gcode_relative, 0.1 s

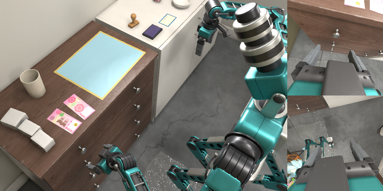R 393 -313 248, 0 0 -100, 0 -100 0, 94. L 494 349 89, 71 0 -71, 0 -100 0, 94. Camera 97 613 1128, 33 -49 -81, -82 -58 1

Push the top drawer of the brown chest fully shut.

T2 G91 G1 X0.1 Y-0.1 Z0.0
